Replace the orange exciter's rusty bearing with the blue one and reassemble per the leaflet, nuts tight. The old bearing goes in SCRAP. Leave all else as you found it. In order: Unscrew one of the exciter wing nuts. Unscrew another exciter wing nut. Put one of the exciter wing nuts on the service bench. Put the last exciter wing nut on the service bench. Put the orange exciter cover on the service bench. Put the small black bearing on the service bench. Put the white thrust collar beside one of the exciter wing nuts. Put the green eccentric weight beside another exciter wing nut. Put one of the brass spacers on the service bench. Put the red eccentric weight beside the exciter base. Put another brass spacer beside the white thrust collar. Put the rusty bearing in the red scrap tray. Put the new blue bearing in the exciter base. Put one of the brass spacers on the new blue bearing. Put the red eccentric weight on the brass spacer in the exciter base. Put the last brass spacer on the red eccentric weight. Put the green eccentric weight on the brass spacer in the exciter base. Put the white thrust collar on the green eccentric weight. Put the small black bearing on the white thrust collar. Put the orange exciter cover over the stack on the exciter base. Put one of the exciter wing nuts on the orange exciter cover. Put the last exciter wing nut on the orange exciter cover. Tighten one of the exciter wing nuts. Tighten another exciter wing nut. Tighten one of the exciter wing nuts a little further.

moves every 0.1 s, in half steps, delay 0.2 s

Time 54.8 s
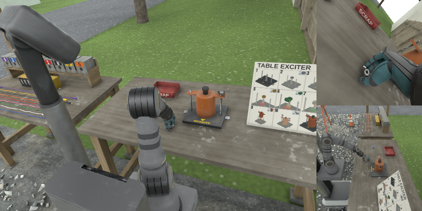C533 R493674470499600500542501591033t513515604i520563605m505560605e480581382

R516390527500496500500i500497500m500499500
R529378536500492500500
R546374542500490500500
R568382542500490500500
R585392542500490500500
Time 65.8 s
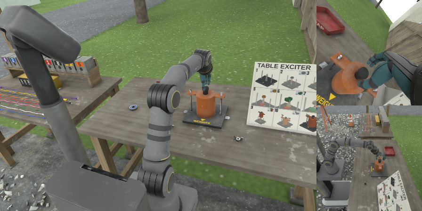C533 R542634489500600500542500591052t513507604i520572605m506572605e493587397

R502518501500502500500
hold
R503502499
hold
hold
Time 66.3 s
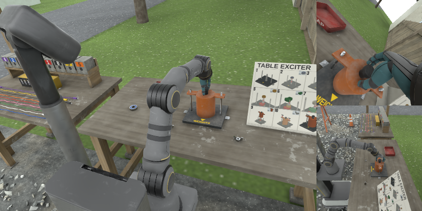C533 R542639489500600500543500590052t513507604i520572605m506572605e493588397

R500498500t500505500i500496500m500497500
Rt500507500i500495500m500495500
Ri500495500
Rt500505500i500495500m500495500
Rt500504500i500495500m500495500
Ri500495500m500495500
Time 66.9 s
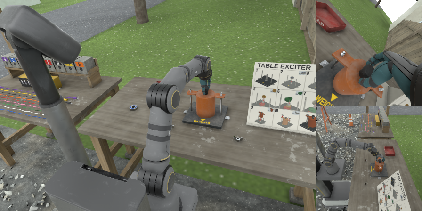C533 R542639489500600500543500590041t513513604i520567605m506567605e493587397

Rt500503500i500495500m500495500
Rt500503500i500495500m500495500
Rt500503500i500496500m500495500
Rt500503500i500495500m500495500
Rt500504500i500496500m500495500
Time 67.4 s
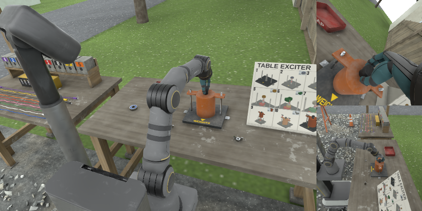C533 R542639489500600500543500590028t513518604i520559605m505559605e493587397

Rt500499500i500495500m500495500
Rt500502500i500499500m500499500
Rt501509498i499496499m500497498
Rt501516496i499494498m500495497
Rt501516496i499493498m499494497
Rt501516496i499492498m499492498
hold
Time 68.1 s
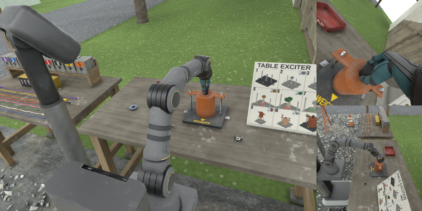C533 R542639489500600500543500590021t513521604i520555605m506555605e493587397

hold
Rm500493497
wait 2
R503496499
R503486499
R503474499
R500454500
R500438500
R500418500
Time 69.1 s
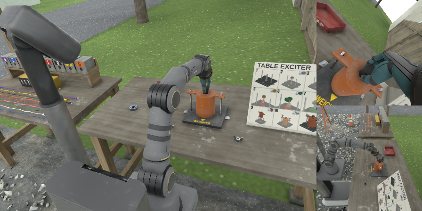C533 R542637489500600500543500590020t513522604i520554605m505554605e493587397

R501408498
R501404498
R501404498
R501406498
R497410490
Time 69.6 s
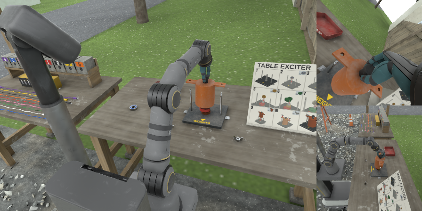C533 R542621489500600500543500590020t513522604i520554605m505554605e494588398

R491430467
R490452441
R503476416
R525492403
R546506402
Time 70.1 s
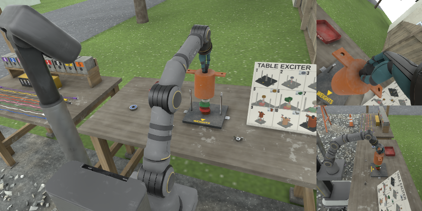C533 R541607482500600500543500590020t513522604i520554605m505555605e493586394

R560514405
R569518410
R572520413t500514496i498492497
R575522417
R576526419
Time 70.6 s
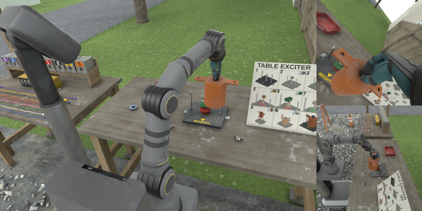C533 R551609465500600500543500590020t513522604i520554605m505555605e491582384

R579528423
R581530425
R580534427
R579536429
R579540429
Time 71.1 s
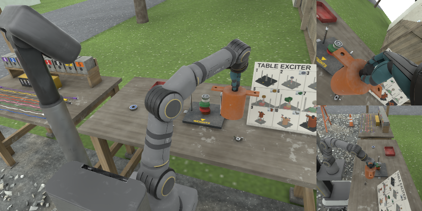C533 R568616447500600500543500590020t512522604i520554605m505555605e495582381

R580542431
R579548435
R576554438
R566564447
R554568458
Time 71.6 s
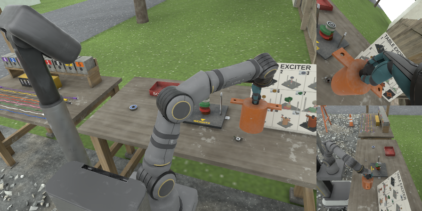C533 R583625434500600500543500590020t512522604i520554605m505555605e501584382

R534564472
R516556485
R504542495
R500528500
R500514500
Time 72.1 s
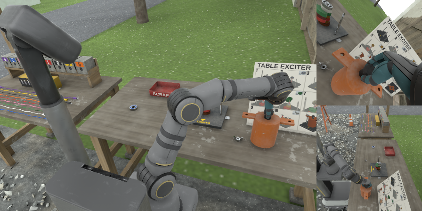C533 R592639427500600500543500590020t512522604i520554605m505555605e508587382

R500504500
hold
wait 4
R497494501
hold
hold
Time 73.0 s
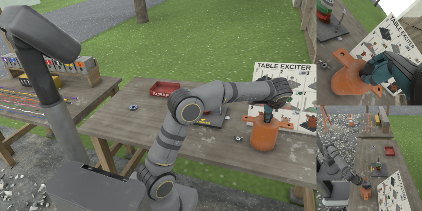C533 R592642427500600500543500590020t512522604i520554605m505555605e508588382

hold
R500496500
hold
R500500500t501510498i499494499m500494498
Rt500504499i500498499m500498499
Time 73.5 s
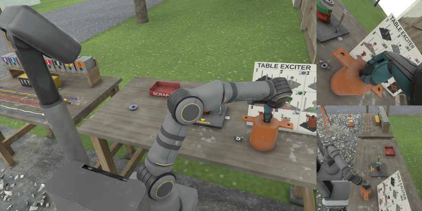C533 R592642427500600500543500590020t512522604i520554605m505555605e508588382

R498500499t500499500i500501500m500501500
Rt500499500i500501500
R500500500t500499500i500502500m500502500
Rt500499500i500502500m500503500
Rt500495500i500507500m500507500
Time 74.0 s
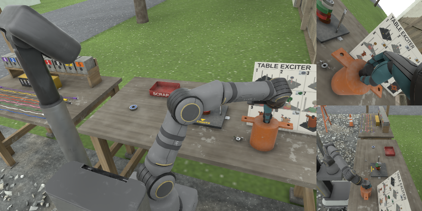C533 R592642427500600500543500590024t512519604i520556605m505556605e508587382

Rt500489500i500512500m500512500
Rt500486499i500513500m500512500
Rt500490500
Rt500498500
Rt500502500
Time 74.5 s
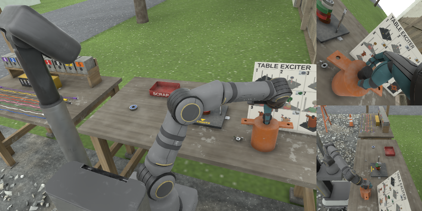C533 R592642427500600500543500590053t512504604i520570605m505570605e508588382

R500496500t500501500i500502500m500503500
R500478500i500502500
R499456502t500502500i500499500m500499500
R496438505m500498500
R491434512
R479444528
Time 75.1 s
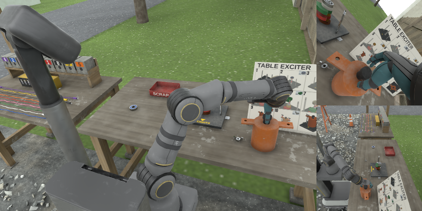C533 R592639427500600500543500590055t512505604i520573605m505573605e508587382

R464462546
R445478569
R430488587
R421494599
R416500601
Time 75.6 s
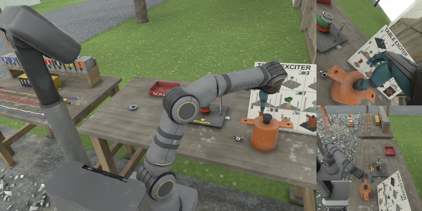C533 R587629434500600500543500590051t512507604i520571605m505571605e505586383

R415506603500498500500
R415508605
R415510605
R415514605
R415518603
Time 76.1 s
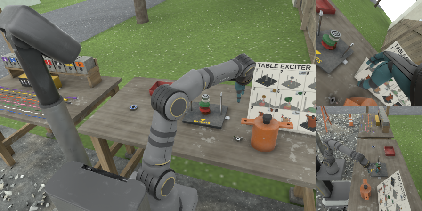C533 R570629454500600500542500591051t512507604i520571605m505571605e497584385

R418522602
R419526600
R422532597
R433536584
R445542569
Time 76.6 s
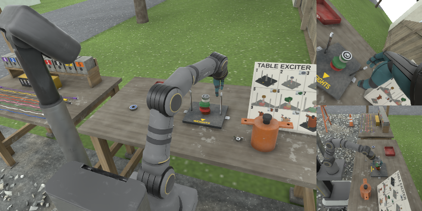C533 R553633475500600500542500591051t512507604i520571605m505571605e494585391

R465548545
R480552525
R492548510
R499538502
R500524500
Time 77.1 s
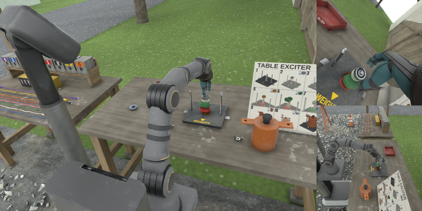C533 R542643489500600500542500591051t512507604i520571605m505571605e493588398

hold
hold
hold
hold
hold
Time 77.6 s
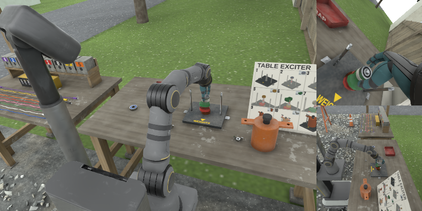C533 R542647489500600500542500591051t512507604i520571605m505571605e493588398

hold
R503500499
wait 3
Rt500503500i500497500m500497500
Rt500505500i500495500m500495500
Rt500505500i500495500m500495500
Rt500505500i500495500m500495500
Rt500504500i500495500m500495500
Rt500504500i500495500m500495500
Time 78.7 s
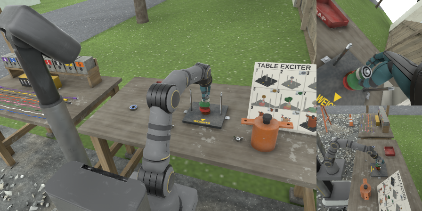C533 R542647489500600500542500591042t513512604i520566605m505566605e493588398

Rt500504500i500495500m500495500
Rt500504500i500495500m500495500
Rt500499500i500499500m500499500
Rt501507499i499497499m500497499
Rt501515497i499494498m500494497
Rt502520496i499491498m500491497
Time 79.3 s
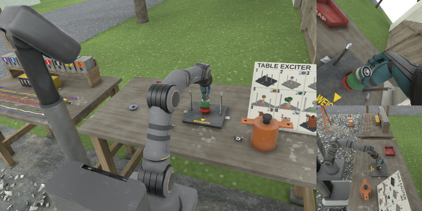C533 R542647489500600500542500591033t513515604i520560605m505561606e493588398

Rt501518496
Rt501519495i499490498m500490497
R502498501
R502488501t501513498i499493499m500493498
R500476500
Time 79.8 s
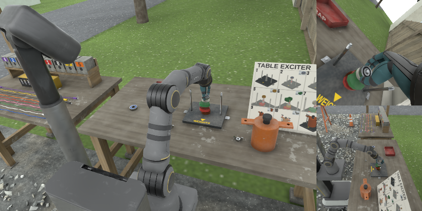C533 R542647489500600500542500591030t513517604i520559605m505560605e493588398

R500460500
R497448501t501513497
R484438509500502500500t501515497
R465434521500504500500t501517496i499492498m500492497
R438438537500508500500t501518495i499491498m500491497
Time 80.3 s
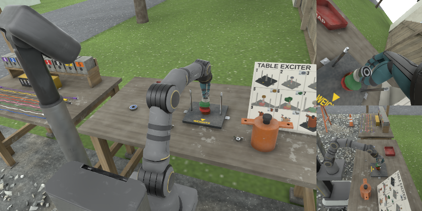C533 R542642489500600500542500591030t513517605i520559605m505560605e493588397

R416446548500510500500t502519495m500490497
R400468557500512500500
R393492561500512500500e457516535
R397528560500512500500e457518537
R406560553500510500500e457520537
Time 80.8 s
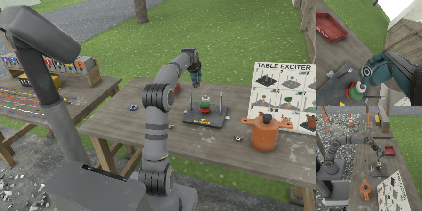C533 R529631496500600500547500588030t513517604i521559605m506560605e488588400

R425590543500510500500
R443610533500510500500
R460622522500512500500
R473626516500512500500
R484624509502510501500t501517496i499492498m499491497
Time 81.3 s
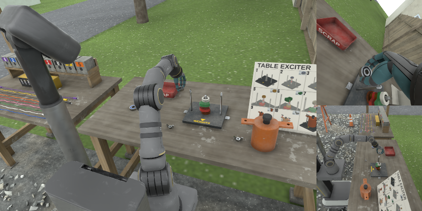C533 R511643507500600500554500584030t513517604i521559605m506560605e480592407

R492614504502508501500t502519495i498491498m499490497
R496592501502506501500
R501570498500504500500
R501548498t501517496i499492498m500491497
R501534498t501513497i500493498m500493498
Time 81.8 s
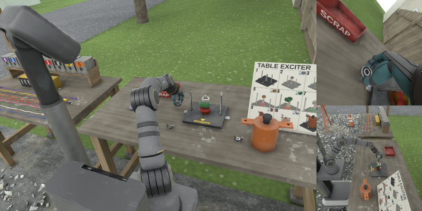C533 R507667509500600500559500580029t513517604i520559605m505560605e476597413

Rt501514497
Rt501516496i499492498m500492497
Rt501518495i499491498m500491497
Rt501519495
hold
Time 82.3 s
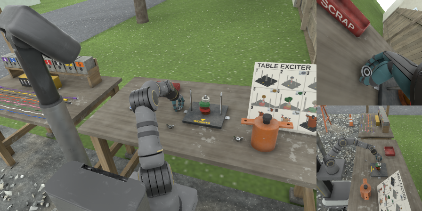C533 R507674509500600500560500580030t513517604i520559605m505560605e475599415

Ri498491498
R502502501t500510498i499495499m500495499
Rt501500500i501500500m500499500
Rt500499500i500501500m500501500
Rt500499500i500502500m500502500
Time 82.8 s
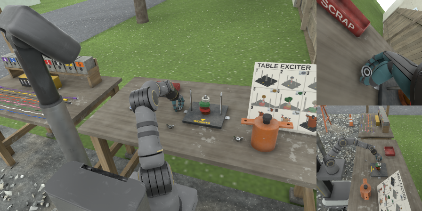C533 R507674509500600500560500580030t513517604i520559605m505560605e475599415

Rt500499500i500503500m500503500
Rt500498500i500503500m500503500
Rt500494500i500506500m500507500
Rm500508500
Rt500494500i499504500m500507500
Ri499503500m501505500
R503488499t500493500i499507500m501508500
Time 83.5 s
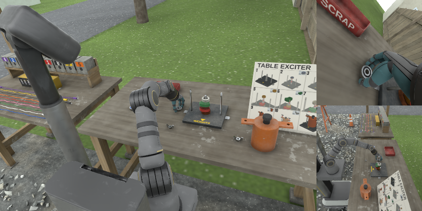C533 R507675509500600500560500580044t513510604i521566605m505567605e475599415

R503466499
R505432498500498500500t500498500i500504500m500503500
R510400495500494500500t500502500i501500500m500498500
R521380489500490500500i500499500m500497500
R537372480499488502500m500497500
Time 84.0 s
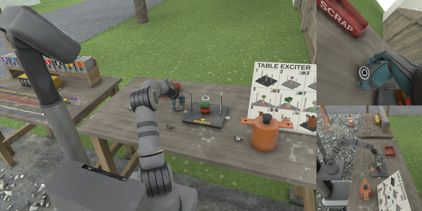C533 R507670509500600500560500580057t513504604i520573605m506575605e476598414

R554376469499486502500i500499500
R572386460499486502500
R586404451500486500500
R602424442500486500500
R608450437500488500500
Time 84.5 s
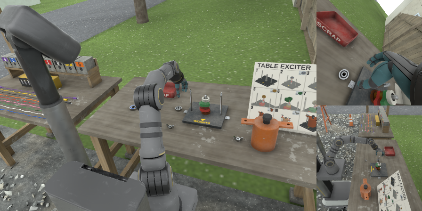C533 R515646505500600500553500585053t513506604i520572605m506572605e482591406

R613476435500488500500
R599508445500488500500
R578538456500490500500
R548558473
R524566486500496500500
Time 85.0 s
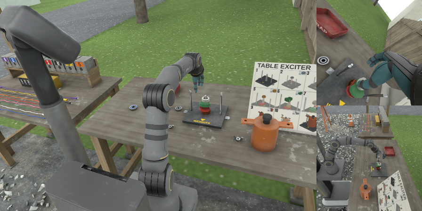C533 R536636492500600500545500589053t513506604i520572605m506572605e490588399

R508562495
R503552497
R503536499
hold
hold
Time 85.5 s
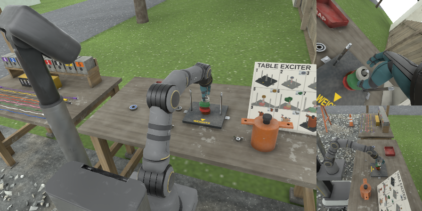C533 R542648489500600500542500591053t513506604i520572605m506572605e493588398

R500502500
hold
hold
Rt500503500i500497500m500497500
Rt500506500i500495500m500495500
Ri500495500m500495500
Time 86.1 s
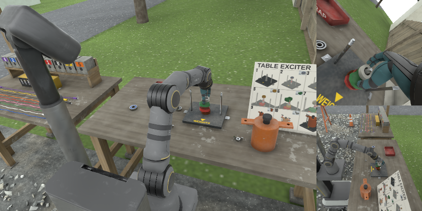C533 R542651489500600500542500591052t513506604i520572605m506572605e493588399

Rt500505500i500495500m500495500
Rt500504500i500495500m500495500
Rt500504500i500495500m500495500
Rt500504500i500495500m500495500
Rt499504500i500495500m500495500
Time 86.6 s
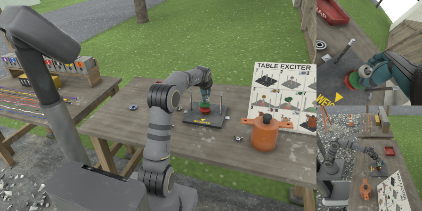C533 R542651489500600500542500591037t513514604i520564605m506564605e493588399

Rt499500500i499500500m499500500
Rt500507499i499498499m500498499
Rt501515497i499494499m500495498
Rt502520495i499491498m500491497
Rt502518496
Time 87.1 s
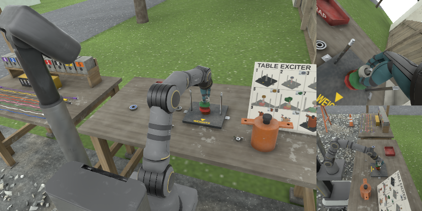C533 R542651489500600500542500591033t513516604i519561605m505561605e493588399

Rt502518496i499489498m499490497
R500496500
R500488500t501516497i500491498m500492498
R500474500t500513498i500493499m500494499
R502458501
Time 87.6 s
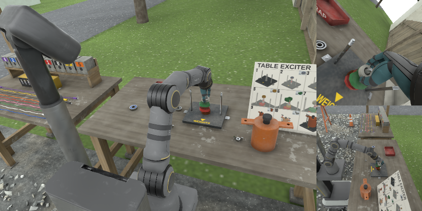C533 R542651489500600500542500591031t513517604i520560605m505560605e493588399

R500444500
R494442493500502500500
R482448485500504500500
R460468468500506500500
R439492452500508500500
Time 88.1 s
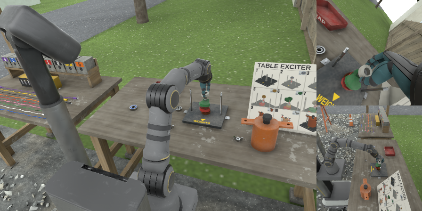C533 R541642488500600500542500591031t513516605i520560606m505560605e493588397

R418518438500512500500
R406538430498514499500t501515497i499492498m500493498
R403556426498514499500t501517496i499491498m500492497
R405570427497514501500t502518496m500491497
R411582434499514502500t502519495i499490498
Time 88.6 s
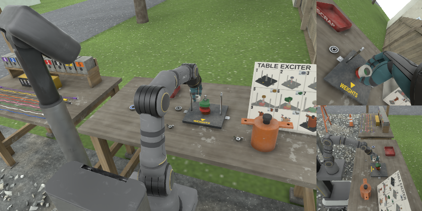C533 R527643478500600500549500587031t513516605i520560605m505560605e485582385

R420594439499514502500
R436602453500514500500t501513497i499493498m500494498
R453604466500514500500
R473592480
R487574489499506502500t501514497
